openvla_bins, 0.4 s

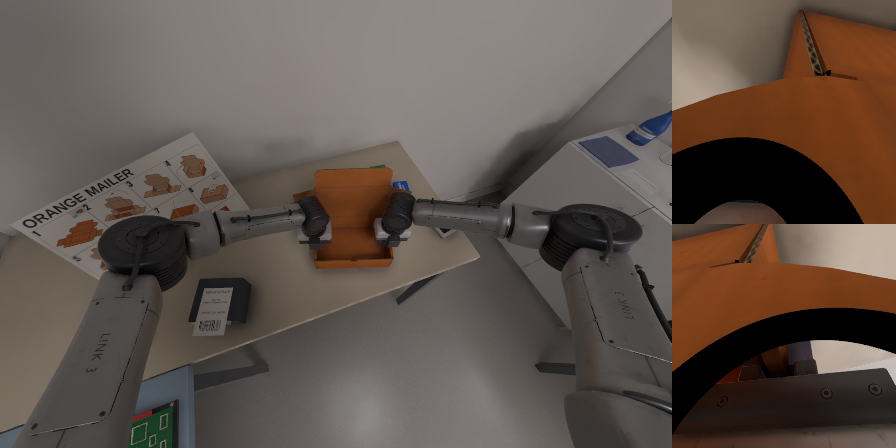R 159 54 710, 0 50 87, 100 -2 1, 10. L -61 61 722, 1 50 87, 100 -3 0, 9. Base. Head -9 60. Camera 678, 0 -50 -87

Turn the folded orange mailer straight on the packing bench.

129 127 127 128 126 128 16 128 128 128 128 128 128 0 128 128 128 128 128
